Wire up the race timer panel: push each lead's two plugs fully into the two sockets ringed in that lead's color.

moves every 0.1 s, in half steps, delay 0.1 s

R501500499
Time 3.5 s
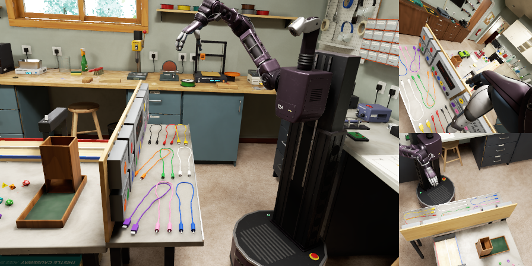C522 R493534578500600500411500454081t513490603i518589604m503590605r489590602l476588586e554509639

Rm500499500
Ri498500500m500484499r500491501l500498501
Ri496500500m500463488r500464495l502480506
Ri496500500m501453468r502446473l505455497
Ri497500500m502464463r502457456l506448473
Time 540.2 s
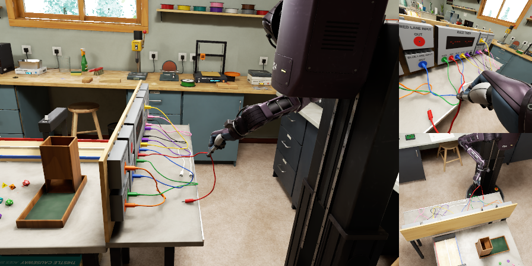C522 R517610478464591480451500587000t522542604i514541605m505537557r492534551l482534546e600551500

R493552529500512500500e490512494
R492558533500514500500
R491558535500514500500
R492556533500512500500
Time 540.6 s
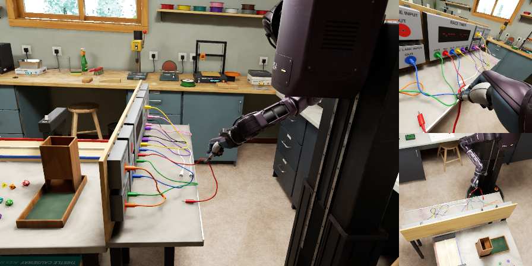C522 R516621484462591482458500591000t522542604i514541605m505537557r492534551l482534546e598554498

R493554529500510500500
R495550527500510500500
R495548527501510499500e481518491
R493548526501510499500e477520493
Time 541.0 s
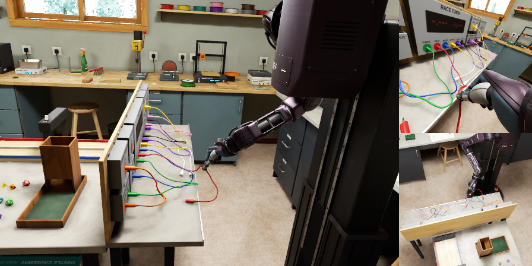C522 R515630490461591484464500593000t522542604i514541605m505537557r492534551l482534546e596558495

R493548523500510500500
R494538519500508500500
R495528514500506500500
R498516509
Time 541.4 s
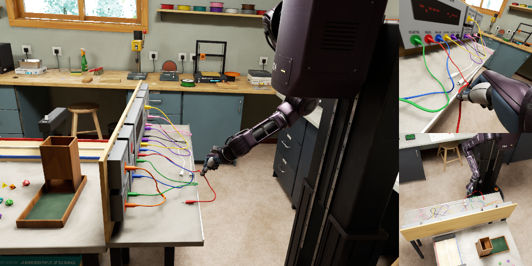C522 R514640495460591487470500595000t522542604i514541605m505537557r492534551l482534546e592562492

hold
hold
R499500499
hold
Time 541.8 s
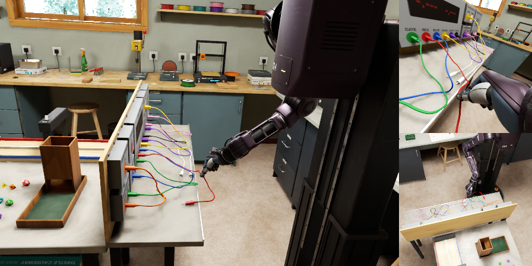C522 R513641496460591488471500596000t522542604i514541605m505537557r492534551l482534546e591562492

hold
hold
hold
hold
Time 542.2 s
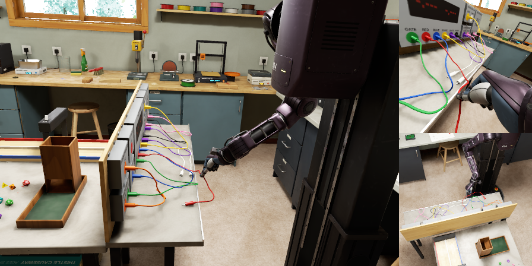C522 R513641496460591488471500596000t522542604i514541605m505537557r492534551l482534546e591562492

R487498497501504499500
R473496495501508496500
R453492493502512494500
R446492492502514494500e454524489
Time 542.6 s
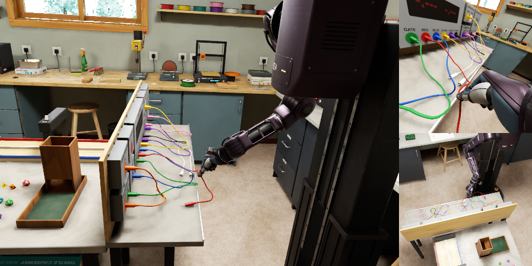C522 R510641496461591489475500597000t522542604i514541605m505537557r492534551l482534546e589564491

R450492493502514494500
R463494494501510496500
R480496496500506497500
R491498498
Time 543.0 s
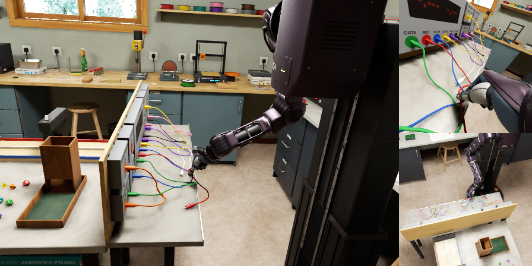C522 R501640495463593494483500598000t522542604i514541605m505537557r492534551l482534546e581568488

hold
R499500499
hold
hold
Rt492501499i501495498
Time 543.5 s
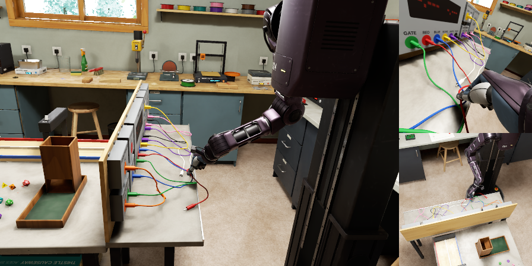C522 R501640495463593494483500599000t522542604i514541605m505537557r492534551l482534546e580569488

Rt491493501i500503500m500499502r500500502l500500501
Rt491483501i499513501m500500504r500500503
Rt491480501i498516501m500500505l500500501
Rl500500501
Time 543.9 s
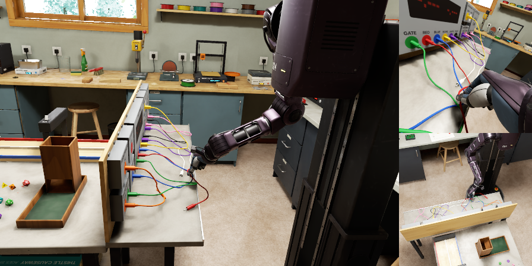C522 R501640495463593494483500599000t521540604i514543605m505536559r492534553l482534547e580569488

Rt496489500i499508500r500500502l500500501
Rt498493500i500505500l500500501
Rt499494500l501499502
Rl501499502
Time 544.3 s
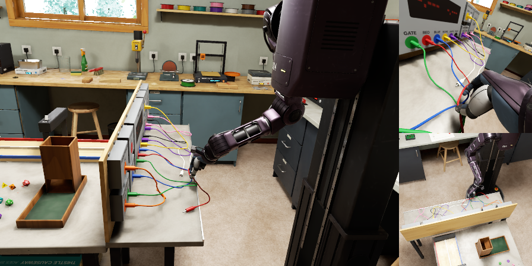C522 R501640495463593494483500599013t512522604i513557605m505537563r492534555l481534548e580569488

hold
Ri499501500
Rt500501500i500500499
Rt501508498i501493498m500500499r500500499l500500499
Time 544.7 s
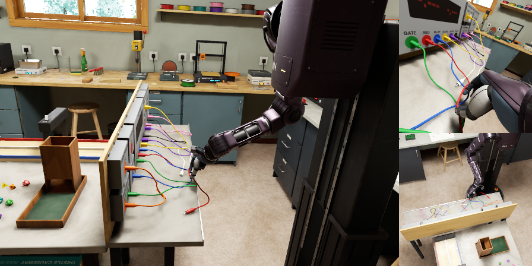C522 R501640495463593494483500599016t512519604i513558605m505537563r492534556l482533550e580569488

Rt502514497i502488497m500500497r500500497l500500498
Rt502515496i502486497
Rm500500497l501500498
Rt500504499i500497499m500500497r500500498l501501498
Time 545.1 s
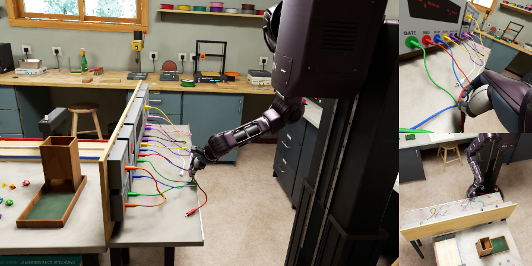C522 R501640495463593494483500599000t514530602i514547603m506537560r492534553l482533548e580569488

Rt499499501i499502501r500500498
Rt499497502i499504502m500500497r500500498l500500498
Rl500500498
Rt499496502i499504502m500500499r500500499l500500499
Rt499491502i499508502m500500502r500500502l500500501
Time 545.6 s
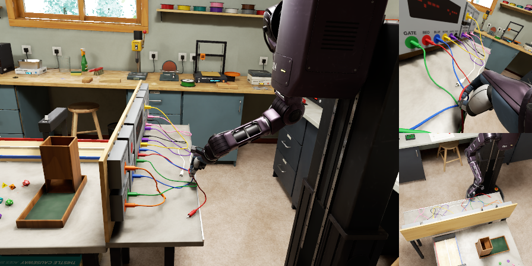C522 R501640495463593494483500599000t513532603i514547604m506537556r492534551l482534545e580569488

Rt499487501i499513501m500501504r500500502l501498503
Rt499487501i499513501l500499504
Rt500489500i500511500m500500502r500500502
Rt500491500i500508500m500500502l500501502
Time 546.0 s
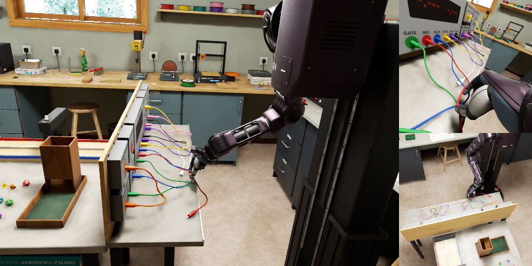C522 R501640495463593494483500599016t512520604i513559605m506538559r492534553l482532548e580569488

Rm500499503r500500502l500500501
Rt500495500r500500502l500500501
hold
Rt501509499i501493499m500500499
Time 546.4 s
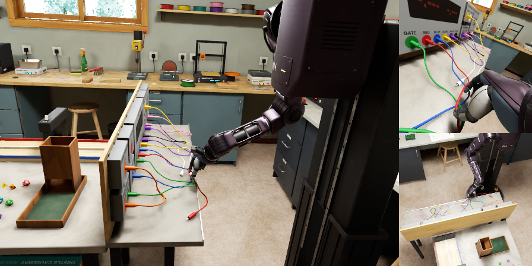C522 R501640495463593494483500599025t513513604i513565605m506537562r492534555l482533550e580569488

Rt502523496i502480496m500500497r500500498l500500498
Rt503535489i504468489l501500498
Rt503531487i504472488m500500497r500500497
Rt501515494i502488495m500500497r500500498l501501498
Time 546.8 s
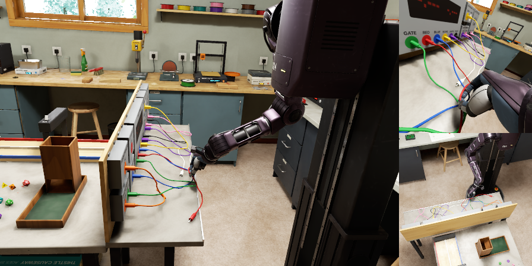C522 R501640495463593494483500599000t514536600i515543600m506537560r492534554l482533548e580569488

Rt500507498i500495499r500500498
Rt500502501i500499501m500500497r500500498l500500498
Rt500499501i499501501r500500498l500500498
Rt499498502i499502502m500500498r500500498
Rt499497502i499503502m500500498r500500498l500500498
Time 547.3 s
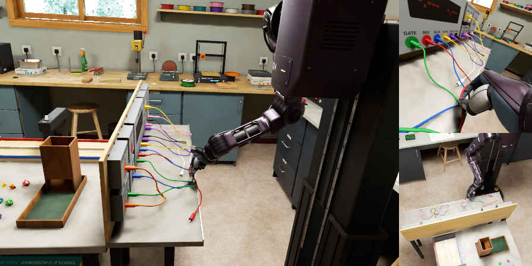C522 R501640495463593494483500599000t514536601i515545602m506537556r492534551l482533546e580569488

Rt499496502i499503502m500500499r499501499l500501499
Rt500497501m500500501l500501500
Rt500498501m500500502r500501501l500500501
Rt499496501m500500503r500500502l500500502
Rt497481501i504510500
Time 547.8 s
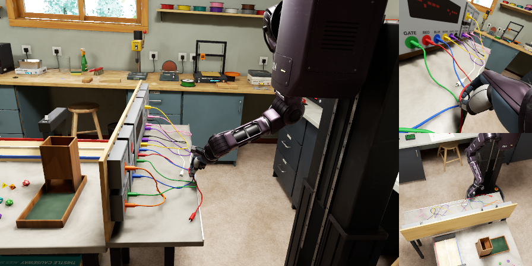C522 R501640495463593494483500599000t513532603i514549605m506537556r491535549l482534545e580569488

Rt496474501
Ri503511500
Ri501513501
hold
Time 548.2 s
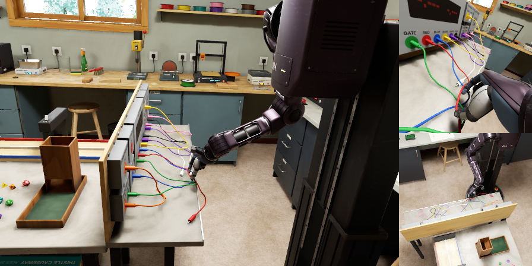C522 R501640495463593494483500599023t510511605i517557605m506537558r492535551l482534546e580569488

hold
hold
hold
hold
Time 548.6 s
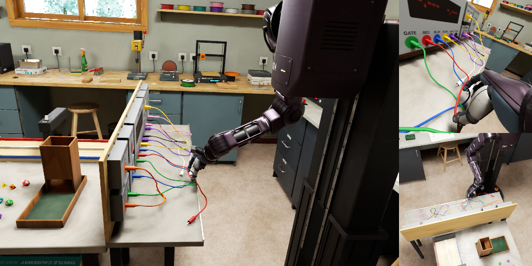C522 R501640495463593494483500599033t509507605i517567605m506537558r492535551l482534546e580569488

R499498499
R498490496500500503500
R498478493501500508500
R501460487498500517500
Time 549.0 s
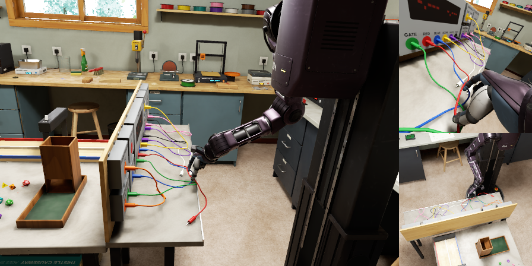C522 R501638495462592494483500599033t509507605i517567605m506537558r492535551l482534546e580569488

R499442483496500523500
R500434479495500527500e541482502
R500434470495500530500e541484496
R500442457495500530500e539490481
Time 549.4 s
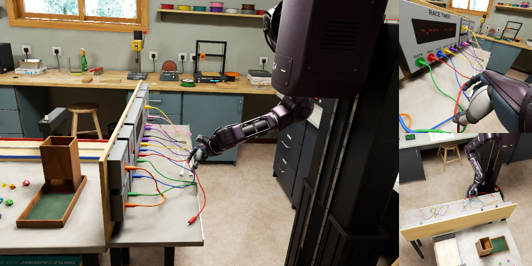C522 R500627491448585491483500599033t509507605i517567606m506537558r492535551l482534546e587566488

R500450446496500529500e536496465
R502456438496500529500e533498457
R502462435496500529500e531498453
R501466439496500529500e522498463
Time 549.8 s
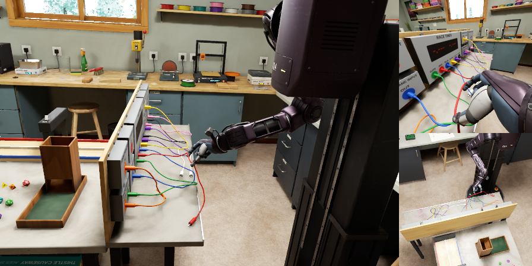C522 R500616481432573489484500599033t509507605i517567606m506537558r492535551l482534546e594565482

R501470445497500524500e510498485
R500482457497500516500e502500494
R500494470498500509500
R499500477
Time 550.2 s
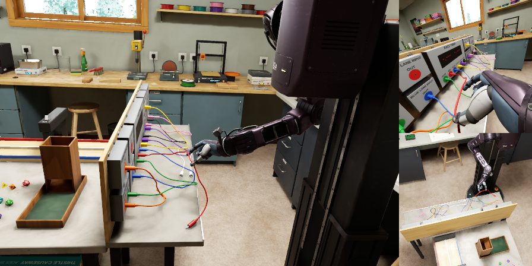C522 R501611471423562488484500599033t509506605i517567606m506537558r492535551l482534546e597564477

R500502479500498503500
R500502482
R500504482499500501500
R500502482
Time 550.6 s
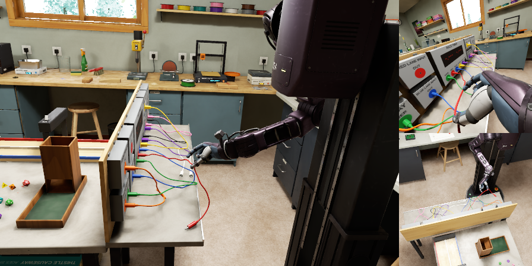C522 R501611468422561487483499599033t509506605i517567606m506537558r492535551l482534546e597565475

R500502482
R500502482501500501500
R500502482500500503500
R500502482
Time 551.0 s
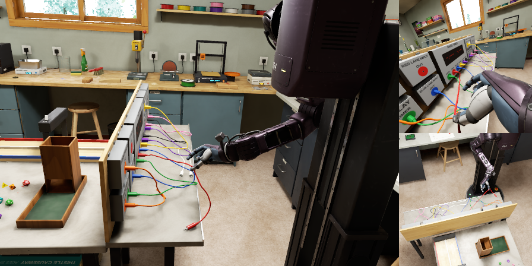C522 R501612464421560487484499599033t509507605i517567606m506537558r492535551l482534546e598565472

R500502484
hold
R501500493
hold
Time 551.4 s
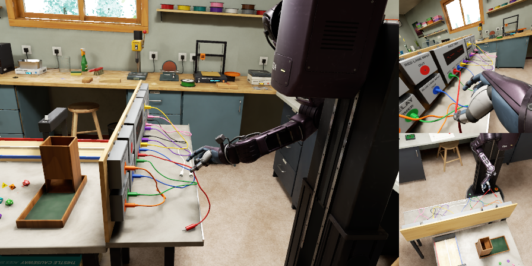C522 R501612463420559487484500599030t510510605i517567606m506537558r492535551l482534546e597566470

hold
hold
R499500492500502503500
R499500489
R499500486499504504500
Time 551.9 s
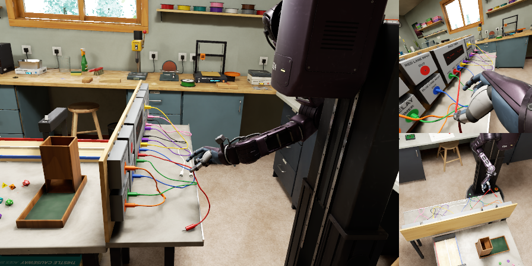C522 R501612462420558488485499599029t510511605i517567606m506537558r492535551l482534546e597566470

R502500486499504504500
R500500484499504504500e494504498
R500498484500504503500e490506505
R499498486500504503500e489506506
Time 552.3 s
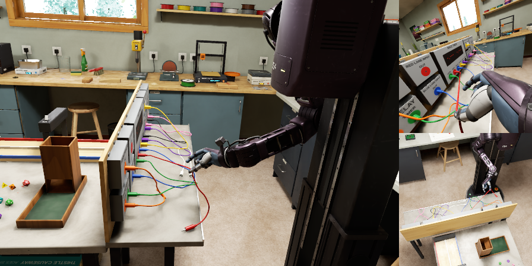C522 R500612461418556490487500599026t510513605i517567606m506537558r492535551l482534546e596567467

R500500484499504504500e490506502
R502500486499504504500e493504496
R502500486499504504500e495502493
R502498486
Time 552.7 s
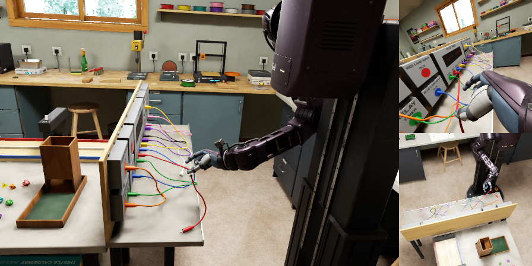C522 R500612459416554493491499600025t510515605i517567606m506537558r492535551l482534546e594568468

hold
hold
hold
hold
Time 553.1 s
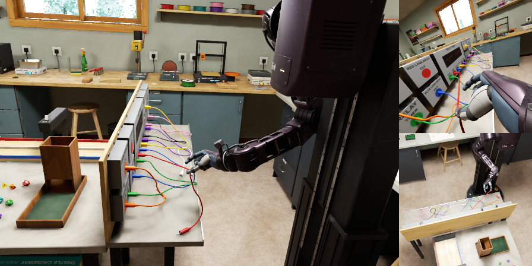C522 R499612459415553494492499600024t510516605i517567606m506537558r492535551l482534546e594568467

hold
hold
hold
hold
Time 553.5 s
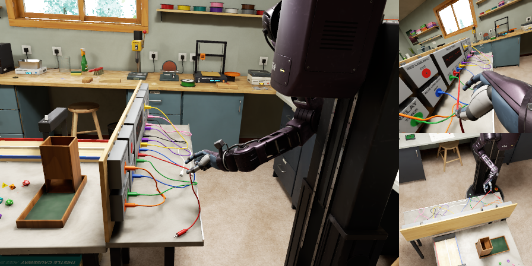C522 R499612459415553494492499600024t510516605i517567606m506537558r492535551l482534546e594568467

hold
hold
hold
hold
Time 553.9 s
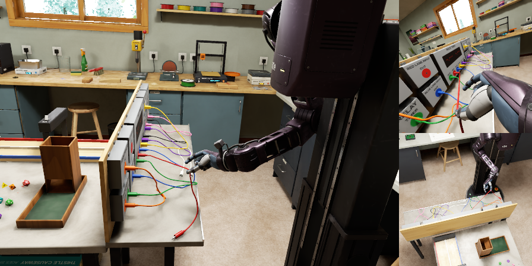C522 R499612459415553494492499600024t510516605i517567606m506537558r492535551l482534546e594568467

hold
hold
hold
hold
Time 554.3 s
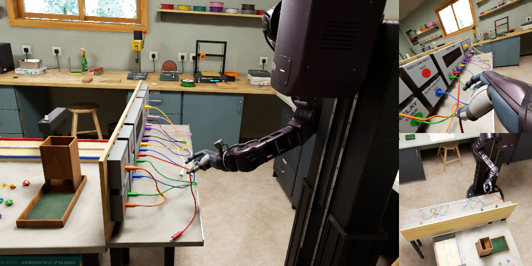C522 R499612458415553494492499600024t510516605i517567606m506537558r492535551l482534546e594568467

hold
R504500496501494496500
R500500497502486491500
R497500500502478486500
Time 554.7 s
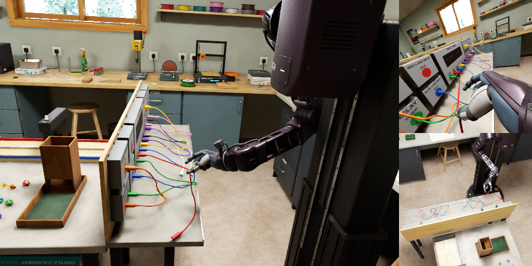C522 R499613459417555492490499600024t510516605i517567606m506537558r492535551l482534546e594568467

R493500502503472481500
R492502503504466480500
R492502503506464478500
R490500502507466480500
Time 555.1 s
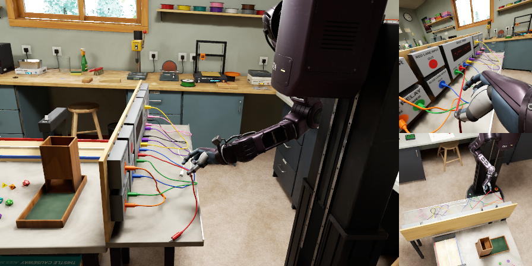C522 R498613459427564479471499596027t509513605i517567606m506537558r492535551l482534546e593567475

R490500499509466481500
R488500495510464482500e467490567
R490498494510464482500
R490498494513466482500
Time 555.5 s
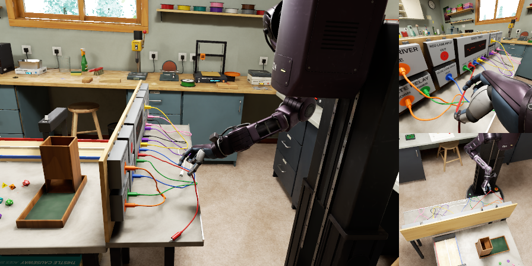C522 R496614459442575468449498586029t509511605i517568606m506537558r492535551l482534546e589565487

R491498492513466482500
R490498491512466484500
R491496489512466484500
R491496489512466487500
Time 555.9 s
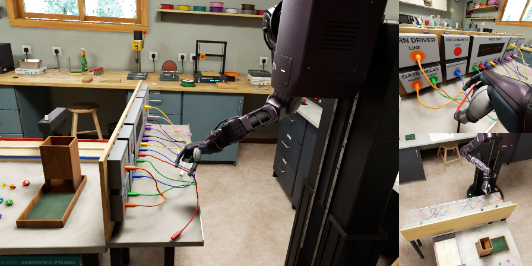C522 R495614458459583463431498572029t509511605i517568606m506537558r492535551l482534546e581563498

R492498488512464489500
R492498488511464491500e452480543
R494498486511464494500e450478541
R494498486511464494500e451478537
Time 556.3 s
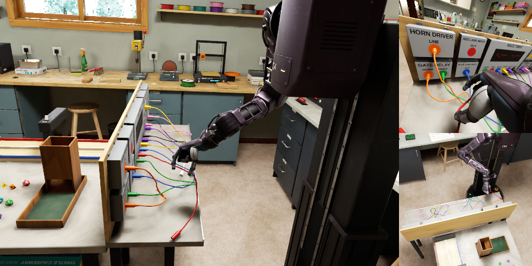C522 R494614456475589462415499553029t508511604i517568606m506537558r492535551l482534546e572560507

R494498486511464494500
R495498488508472494500
R498498490507480495500
R500498494503490497500
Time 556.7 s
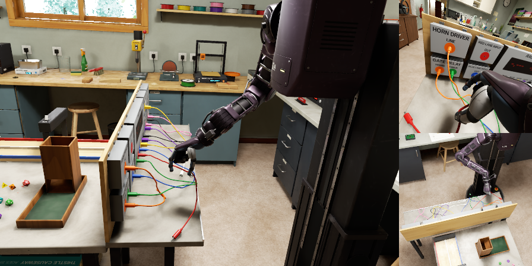C522 R493614454487592464406499533029t507511604i517568606m506537558r492535551l482534546e563556513

R501498496
R501498496500500500500
hold
hold
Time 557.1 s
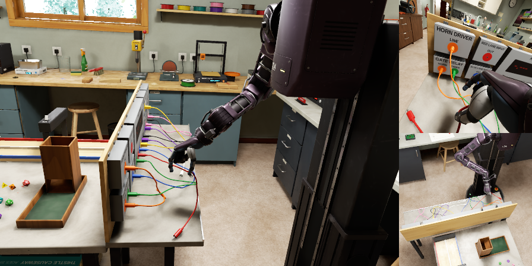C522 R493614454489593465404500530029t507511604i517568606m506537558r492535551l482534546e561555514

R500490497499498501500
R500482500496494502500
R499474504494492500500
R498470506494492500500
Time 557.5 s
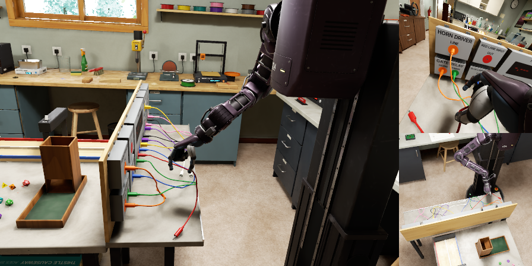C522 R493612455489592463404500527029t507511604i517568606m506537558r492535551l482534546e561554515

R498466506493492502500
R498468506493490502500
R500470503494490500500
R500476500496488502500
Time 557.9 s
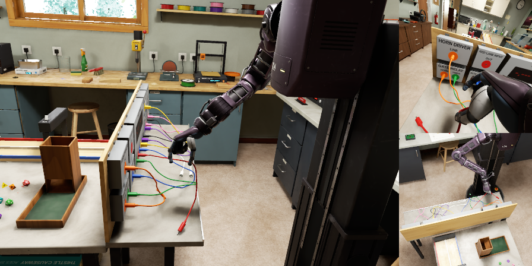C522 R492606456492591459402500520030t507510604i517568606m506537558r492535551l482534546e559548521

R500484494499488501500
R501492490499486501500
R503494487500486500500
R503496487499486499500
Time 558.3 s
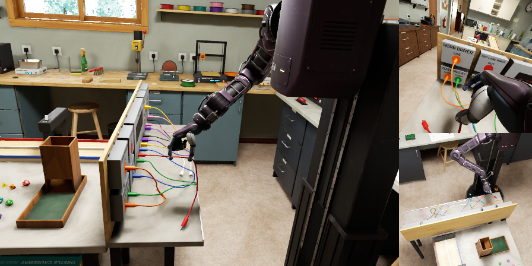C522 R492603456494590457401499512030t505510604i517568606m506537558r492535551l482534546e557544524

R505496486499486499500
R505496486499484501500
R505494486499486501500
R505494486500490500500
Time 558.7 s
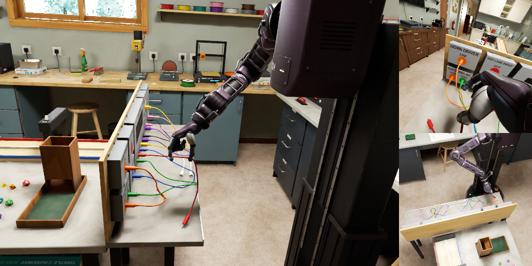C522 R493603455499590457400499499029t503511604i517568606m506537558r492535551l482534546e554541525

R503496487499494499500
hold
hold
hold
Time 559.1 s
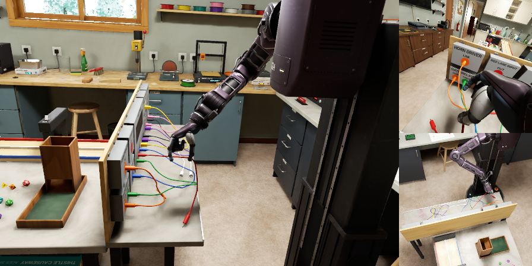C522 R493603454502590457400499495029t501511603i517568606m506537558r492535551l482534546e552540526

R507500493508508509500
R508502491514516520500
R508502491517522526500
R508500491519522527500e552546463
